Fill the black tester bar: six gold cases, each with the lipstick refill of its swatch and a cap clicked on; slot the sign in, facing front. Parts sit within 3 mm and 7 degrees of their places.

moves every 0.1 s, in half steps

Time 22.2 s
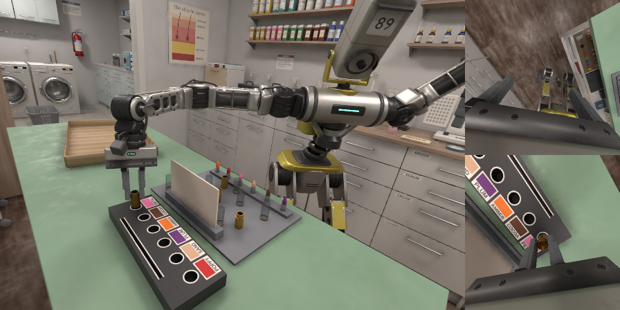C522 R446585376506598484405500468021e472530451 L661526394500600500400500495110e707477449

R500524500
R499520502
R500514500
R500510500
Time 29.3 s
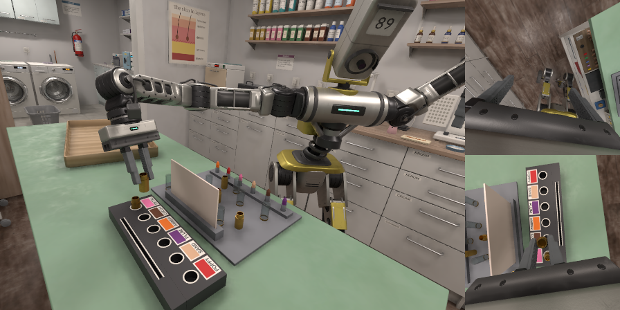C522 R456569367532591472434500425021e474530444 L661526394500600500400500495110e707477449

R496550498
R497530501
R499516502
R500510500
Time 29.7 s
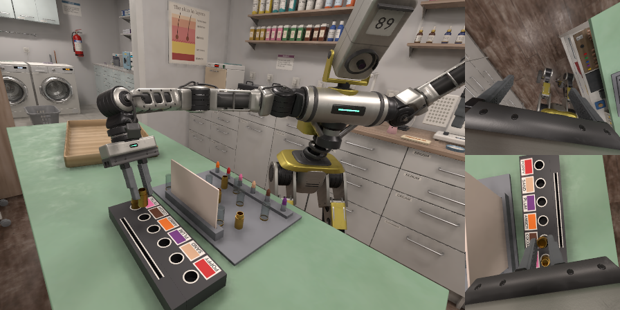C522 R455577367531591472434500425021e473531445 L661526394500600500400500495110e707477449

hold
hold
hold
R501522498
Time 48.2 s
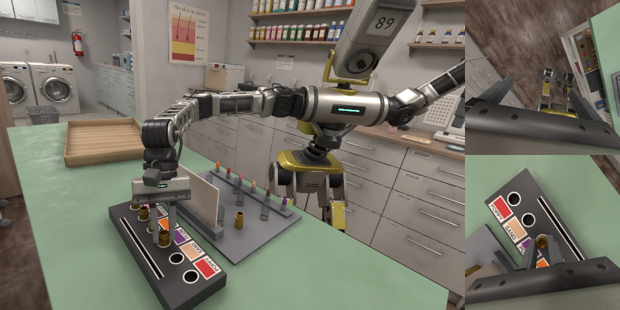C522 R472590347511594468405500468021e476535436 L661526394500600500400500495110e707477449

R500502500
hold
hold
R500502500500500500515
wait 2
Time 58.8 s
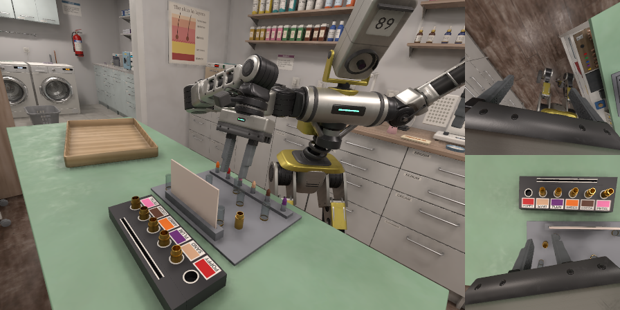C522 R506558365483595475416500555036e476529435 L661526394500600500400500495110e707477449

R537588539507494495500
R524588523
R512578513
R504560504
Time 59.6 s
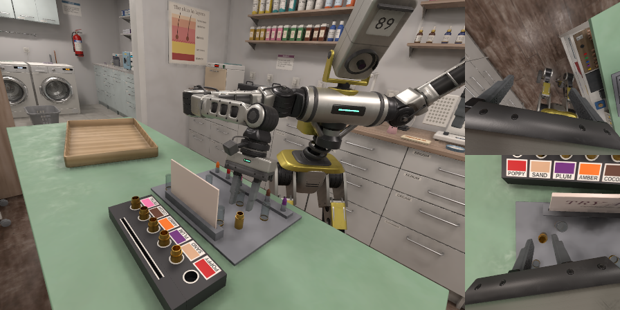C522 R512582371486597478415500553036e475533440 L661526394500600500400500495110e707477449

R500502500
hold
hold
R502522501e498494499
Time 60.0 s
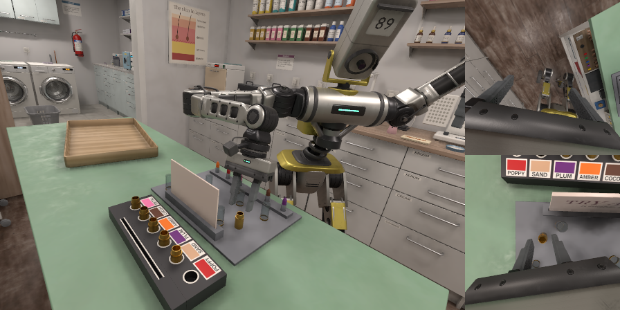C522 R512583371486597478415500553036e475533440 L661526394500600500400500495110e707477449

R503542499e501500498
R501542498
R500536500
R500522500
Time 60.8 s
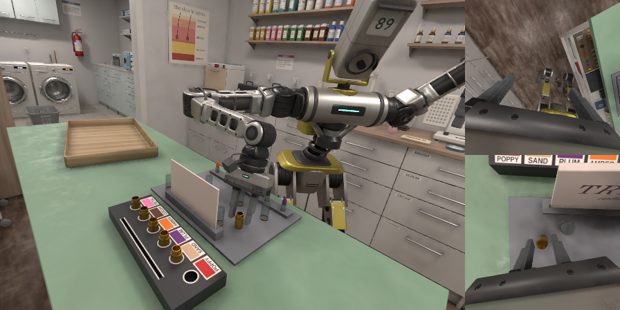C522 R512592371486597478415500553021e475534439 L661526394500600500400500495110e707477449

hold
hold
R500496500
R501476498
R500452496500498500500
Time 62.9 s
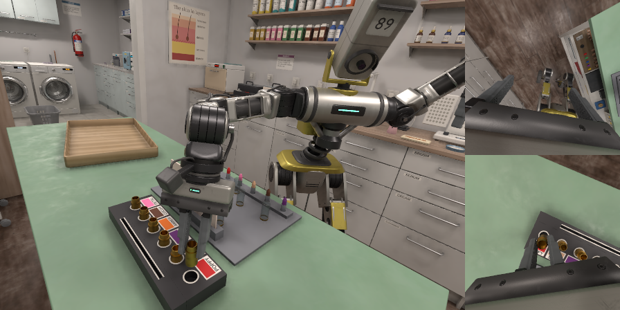C522 R489578327495597475402500520021e489534412 L661526394500600500400500495110e707477449

hold
hold
hold
R500522500
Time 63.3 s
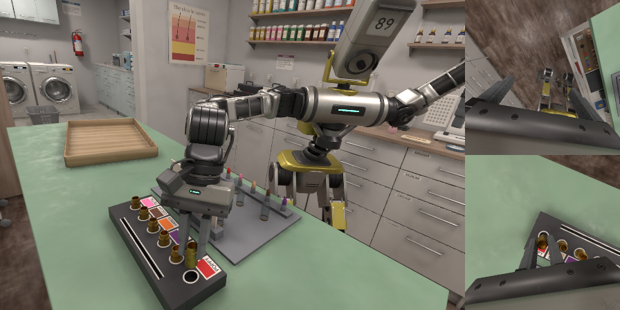C522 R489578327495597475402500520021e489535412 L661526394500600500400500495110e707477449

R500542500
R500544500
R500532500e499506502
R500524500e499502502
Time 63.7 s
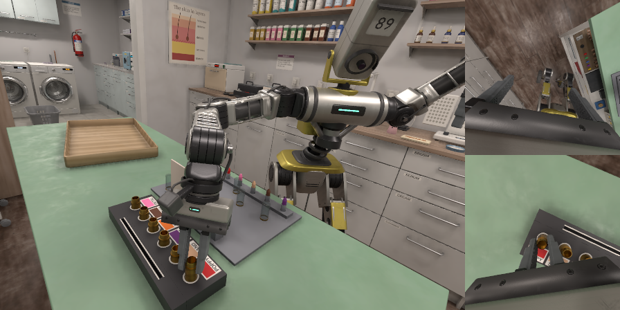C522 R489587327495597475402500520021e489537413 L661526394500600500400500495110e707477449

R500520500
R500516500
R500510500
hold
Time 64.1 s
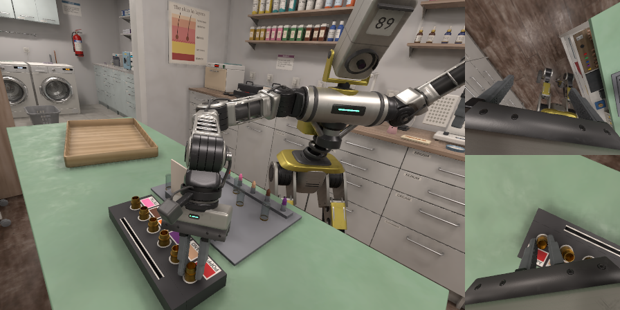C522 R489590327495597475402500520021e489538413 L661526394500600500400500495110e707477449

R500502500
hold
hold
R500502500500500500515
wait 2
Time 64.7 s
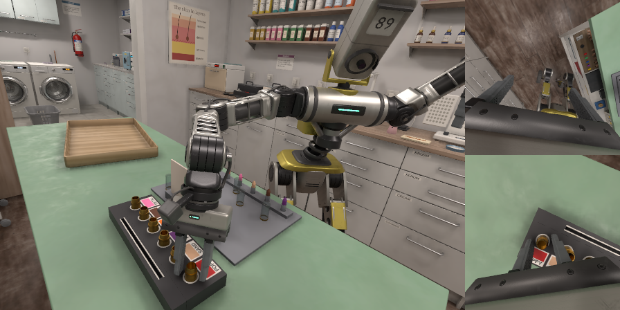C522 R489590327495597475402500520036e489538413 L661526394500600500400500495110e707477449

hold
R500486500
R500464500
R500436500500498500500
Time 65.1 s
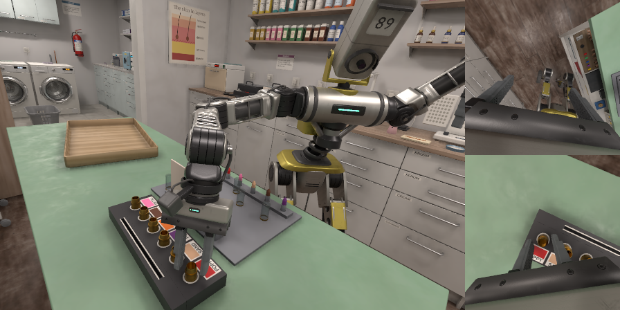C522 R489587327495597475402500520036e489537413 L661526394500600500400500495110e707477449

R502414505500494500500
R504402513500490500500
R507398521502482501500
R513406536503470499500
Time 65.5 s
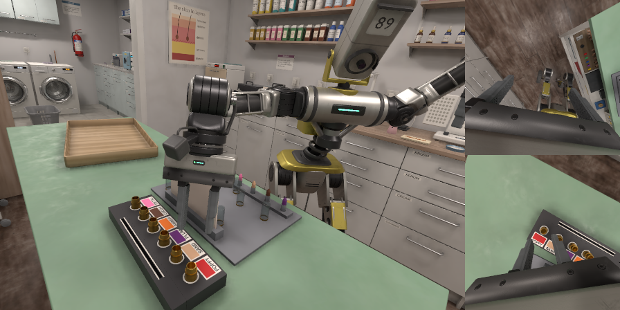C522 R490564330497597474400500510036e488530414 L661526394500600500400500495110e707477449

R520418555503456499500
R521440569502444501500
R526468578502438501500
R528490581503434499500
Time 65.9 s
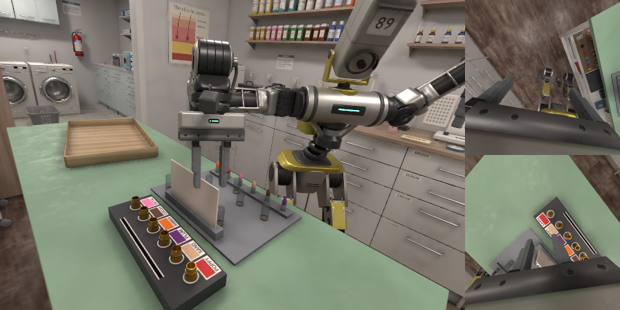C522 R495553346507597476405499469036e482527423 L661526394500600500400500495110e707477449

R528500583504432500500
R528502583504432500500
R528502583503434499500
R527502585503434499500
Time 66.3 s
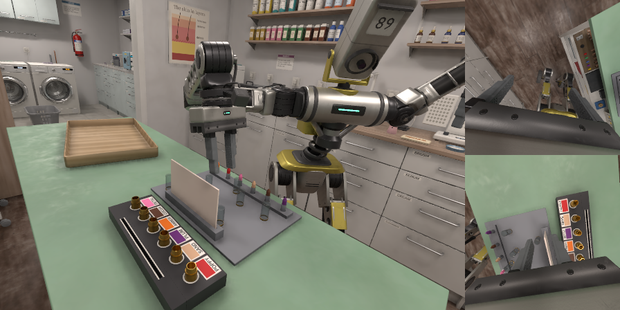C522 R499553361515597483427499432036e476528435 L661526394500600500400500495110e707477449

R525502584504432502500
R525502584504432502491
R527502585502434501500
R524502586502434501500
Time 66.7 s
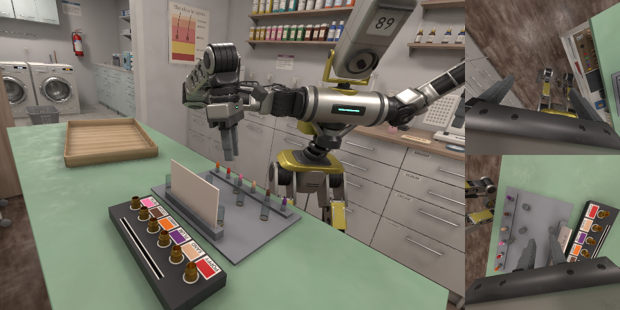C522 R504553379520598492467499406027e473528446 L661526394500600500400500495110e707477449

R524502586502432501500
R525502584502432501500
R525502584502434501500
R522502585502434501500
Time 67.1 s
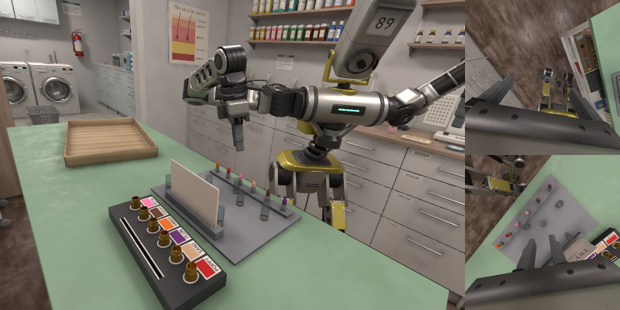C522 R510553399519598503521499402027e472527457 L661526394500600500400500495110e707477449

R522506585501432503500e499502542
R521520582501434503500e501506547
R521544578502438501500
R519568565502448501500
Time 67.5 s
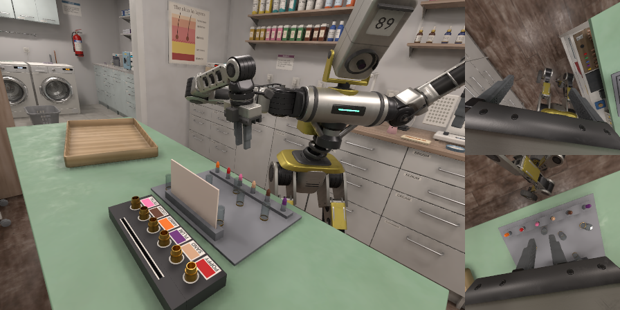C522 R514560416513598511563500423027e472527468 L661526394500600500400500495110e707477449

R512586547500462500500
R506590528500476500500
R504580515500488500500
R502560505
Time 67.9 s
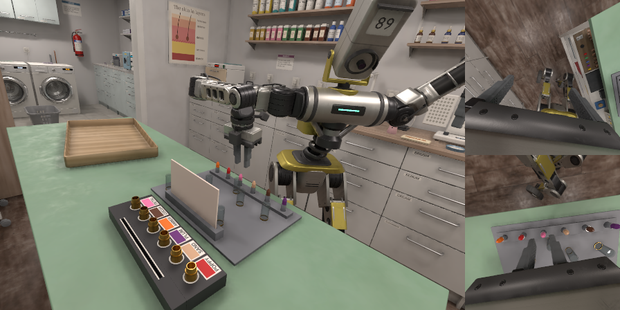C522 R515576422511598513575500433027e474526477 L661526394500600500400500495110e707477449

R500538500
R500522500500500500500
R500512500
R500506500
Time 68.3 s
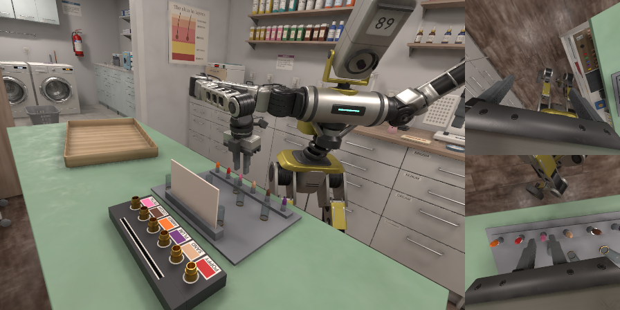C522 R515582422511598513575500434027e474525477 L661526394500600500400500495110e707477449

hold
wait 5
R500498500
hold
hold
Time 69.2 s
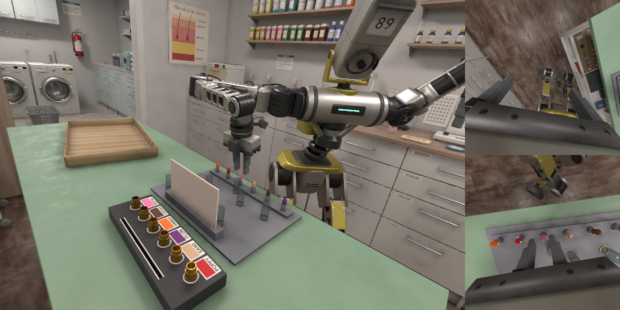C522 R515582422511599513575500434027e474525477 L661526394500600500400500495110e707477449

hold
R498520499e499506497
R498540499e498508499
R500544500e499500493
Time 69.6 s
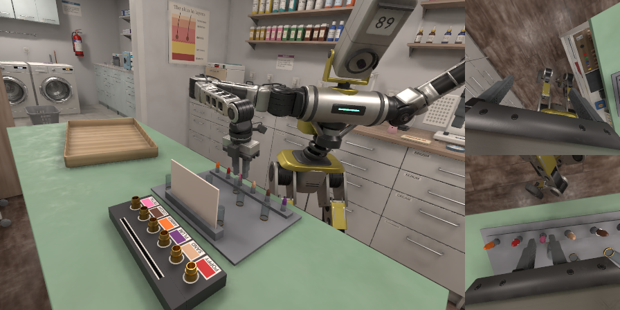C522 R515588422511598513575500433027e474526477 L661526394500600500400500495110e707476449

R500534500
R500520500
R500512500
hold
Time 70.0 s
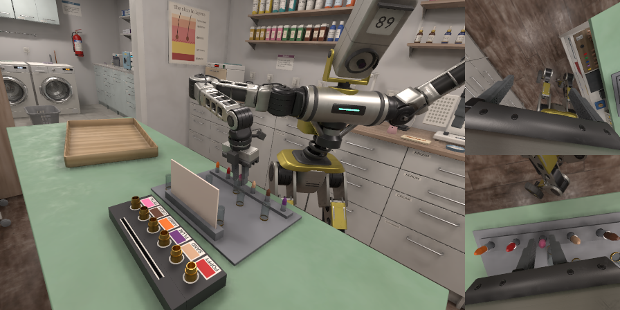C522 R515592422511598513575500434027e473525476 L661526394500600500400500495110e707476449

R500502500
R500500500500500500473
hold
hold
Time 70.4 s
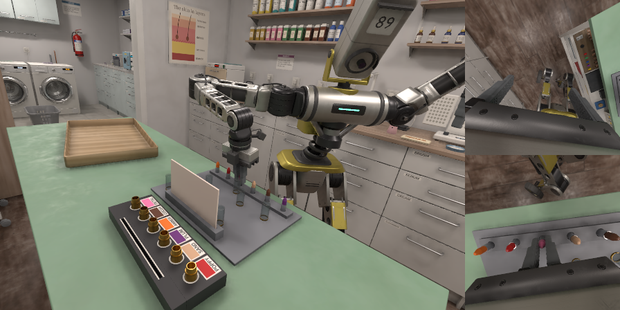C522 R515592422511598513575500434013e473525476 L661526394500600500400500495110e707476449

hold
R500496500
R500476500
R500450500
R496422498500502500500
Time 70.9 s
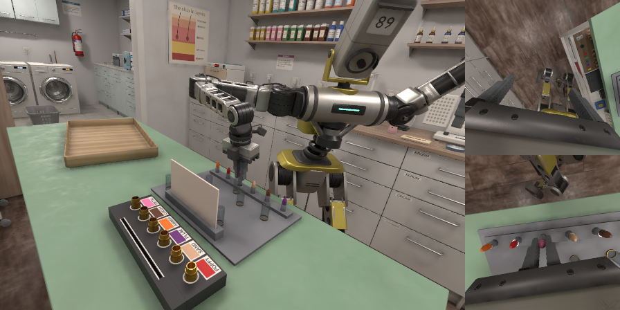C522 R515586422511599513575500434013e474525477 L661526394500600500400500495110e707476449

R491402496501504498500
R481396488501510498500e498512490
R470400480500516500500
R453416469502524501500
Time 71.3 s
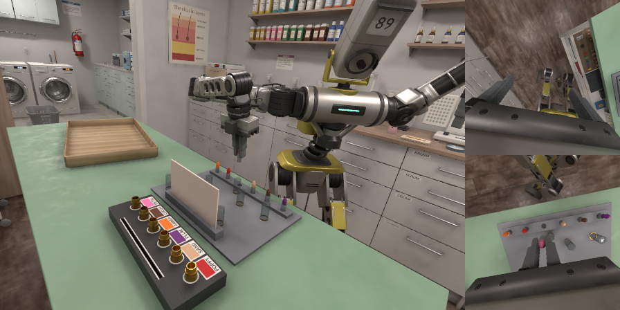C522 R511565419512599512570500428013e473527476 L661526394500600500400500495110e707477449

R439436461502532501500
R429464453500536500500
R426486452500538500500
R424496451500538500500
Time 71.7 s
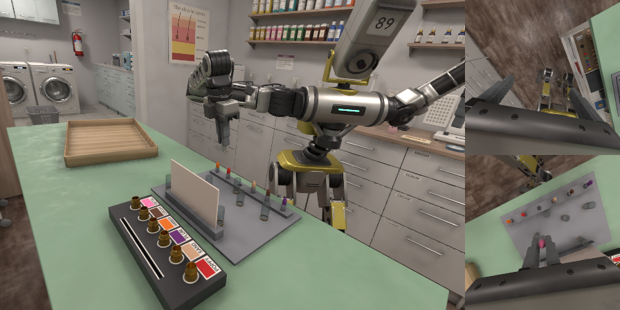C522 R499556411515598509553500415013e472527471 L661526394500600500400500495110e707477449

R424500451499538502500
R424502451499538502500
R424502451499540502500
R424502451499540502500
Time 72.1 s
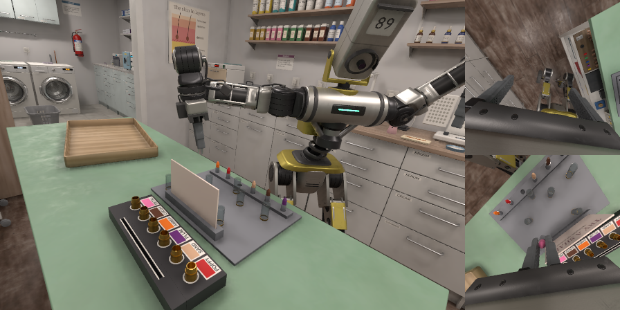C522 R483556401518598505527500404013e472526465 L661526394500600500400500495110e707477449

R424502451499538502500
R422502450499538502500
R422502450501538503500
R422504450501540503500
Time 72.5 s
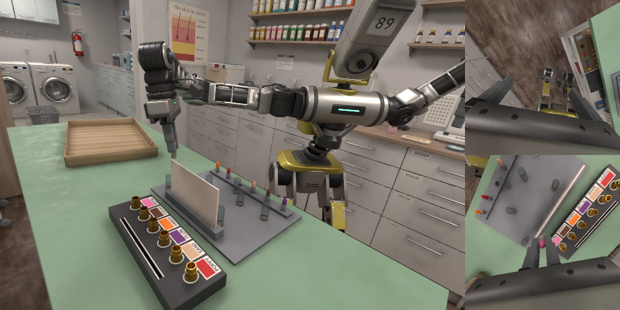C522 R467556390518598500499500400013e472527455 L661526394500600500400500495110e707477449

R424508451499540502500
R428518452499536502500
R434532458499532502500
R453546469499524502500
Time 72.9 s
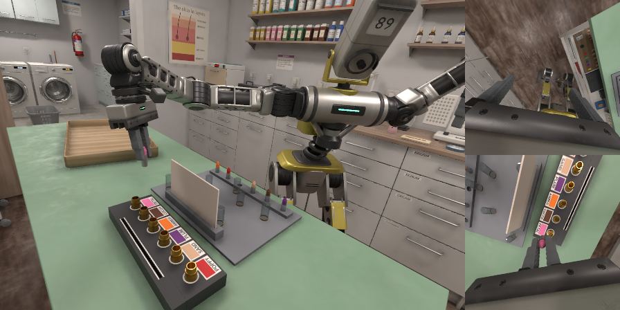C522 R450560379518598495470500405013e474528442 L661526394500600500400500495110e707477449

R469554482501514503500
R485546490501506503500
R496530496
R500516500
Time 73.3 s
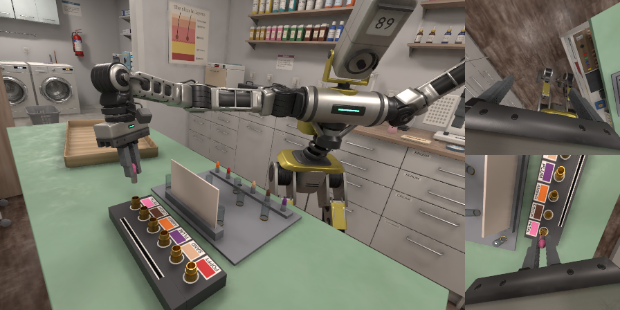C522 R447569376516599494464500407013e475530440 L661526394500600500400500495110e707477449

R499508502
hold
hold
hold
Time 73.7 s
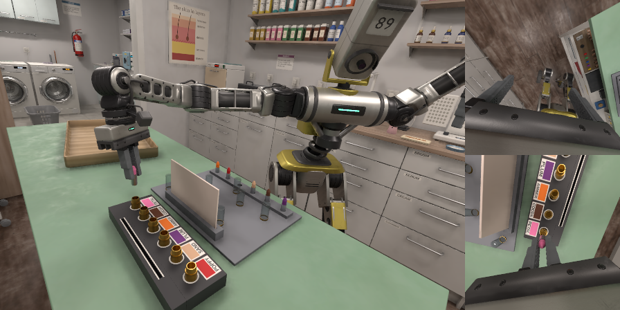C522 R446570377516599494463500407013e474530440 L661526394500600500400500495110e707477449

R500526500
R500550500
R500552500
R500538500
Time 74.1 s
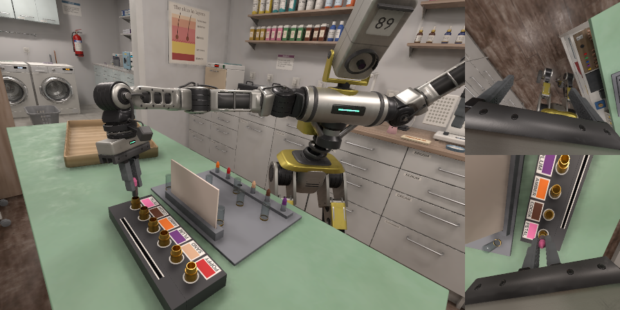C522 R446578377516599494464500407013e474531442 L661526394500600500400500495110e707477449

R500528500
R500522500
R500518500
R500512500
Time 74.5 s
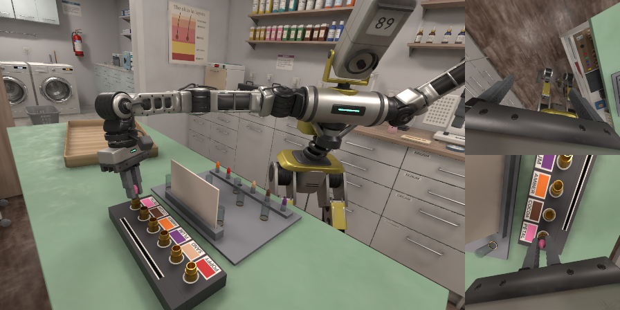C522 R447583377516599494464500407013e474532442 L661526394500600500400500495110e707477449

hold
R500502500
hold
hold
R500500500500500500514
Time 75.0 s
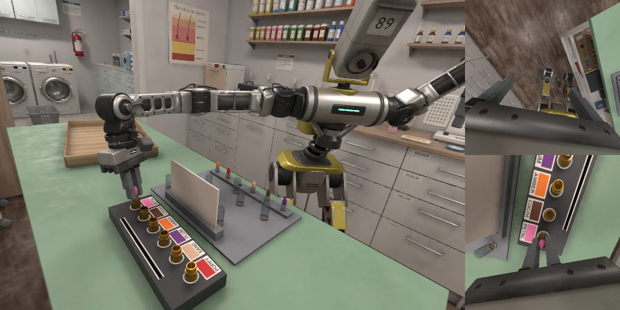C522 R446583377516599494464500407013e474532442 L661526394500600500400500495110e707477449

hold
hold
hold
R500486500
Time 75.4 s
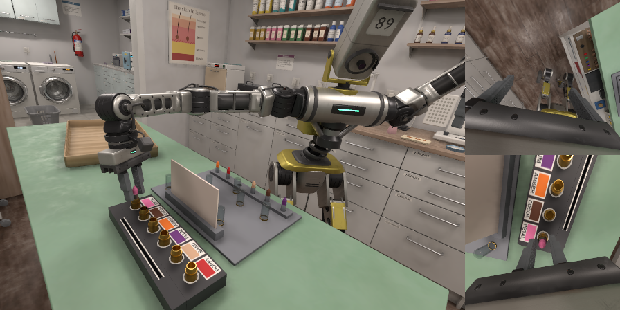C522 R446583377516599494464500407027e474532442 L661526394500600500400500495110e707477449

R500462500
R508434502
R520412505
R539408511499500497500
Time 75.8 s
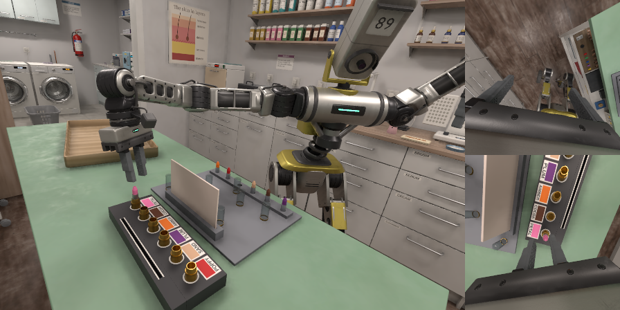C522 R448571377516599494463500407027e474530443 L661526394500600500400500495110e707477449

R563420516498500495500
R586442521498500495500
R601466526498500495500
R609486528499500493500
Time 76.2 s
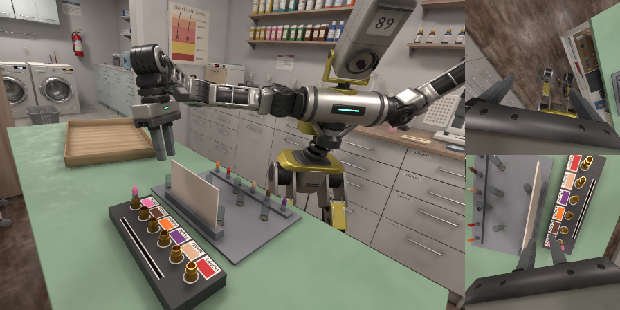C522 R468557382519598492463499407027e472528452 L661526394500600500400500495110e707477449

R612496527497500492500e495494549
R612500527497500492500e497498541
R612502527497500492500e498498535
R612502527497500492500e500498527
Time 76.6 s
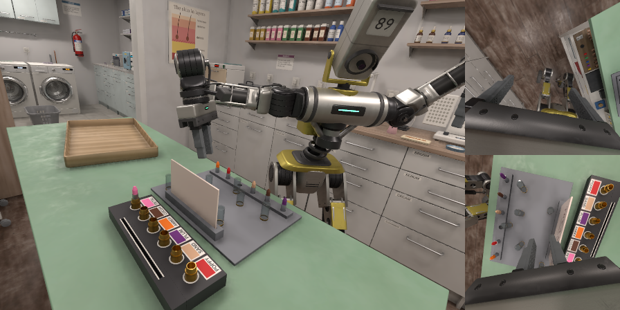C522 R488557388522597490463499407027e472527461 L661526394500600500400500495110e707477449

R612502527499500493500
R612502527500500491500
R612502527498500490500
R611510529497500492500
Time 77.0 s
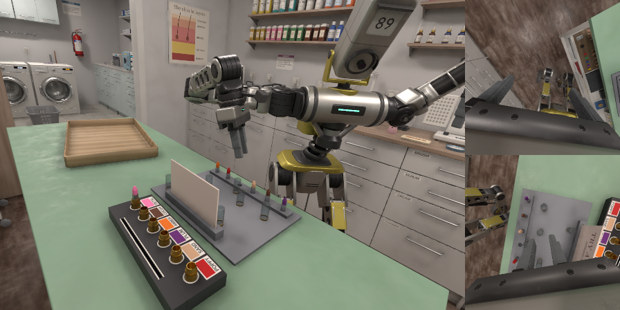C522 R514557395527595488463499407027e472526464 L661526394500600500400500495110e707477449

R607522527497500492500
R597544522
R579570517499500493500
R556584513
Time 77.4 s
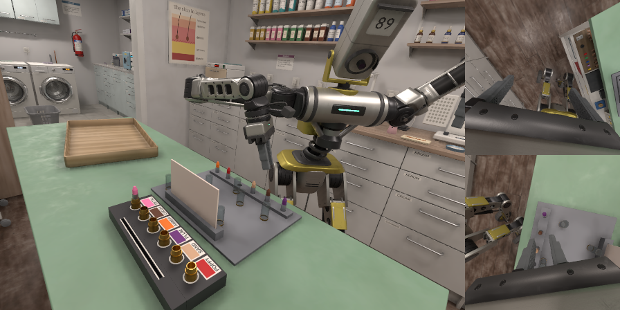C522 R531566399530594487463500407027e472526463 L661526394500600500400500495110e707477449

R529582508
R512566504
R504542502
R502522501
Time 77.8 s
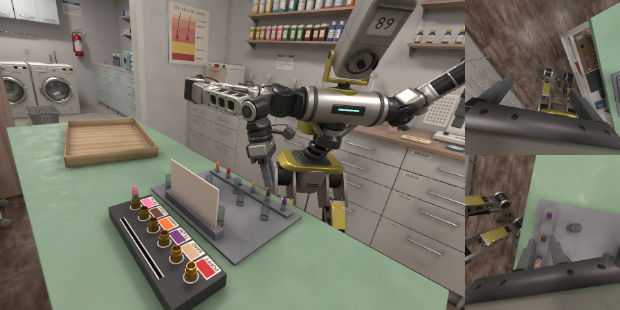C522 R535580400532594487463500407027e472526463 L661526394500600500400500495110e707477449

R500512500
hold
R500502500
R501502498
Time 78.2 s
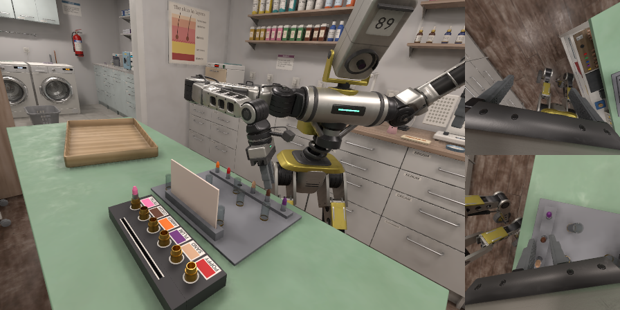C522 R535582400532594487463500407027e472526463 L661526394500600500400500495110e707477449

hold
R500500500
R499510502
R499530502
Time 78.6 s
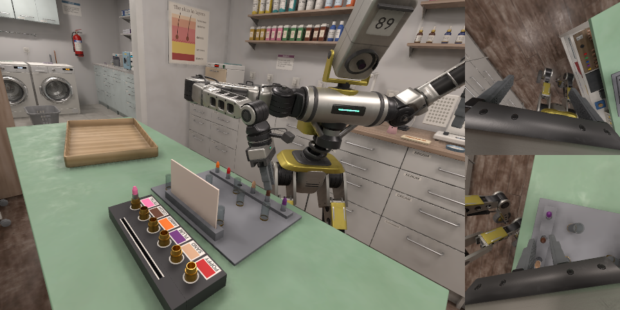C522 R535583400532594487463500407027e472526463 L661526394500600500400500495110e707477449

R500542500
R501538498
R500526500
R500516500
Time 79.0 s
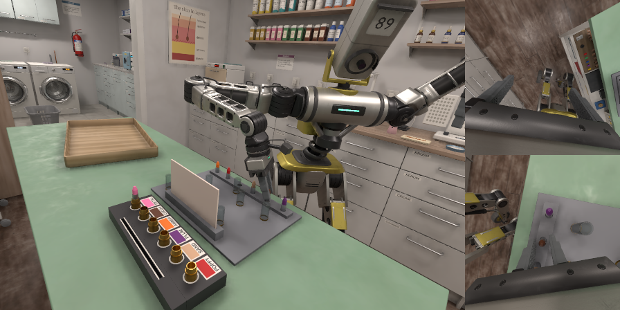C522 R535591400532594487463500407027e472526461 L661526394500600500400500495110e707477449

R500508500
hold
hold
R500500500500500500473
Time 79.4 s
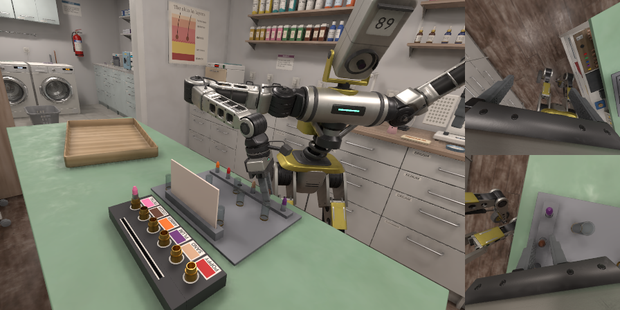C522 R535591400532594487463500407027e472527461 L661526394500600500400500495110e707477449

hold
hold
hold
R500496500
R500476500
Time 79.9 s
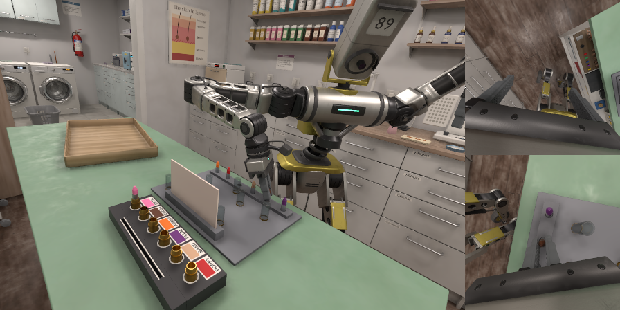C522 R535591400532594487463500407013e472527461 L661526394500600500400500495110e707477449

R498450499
R494422499e498504513
R488404496
R476398490
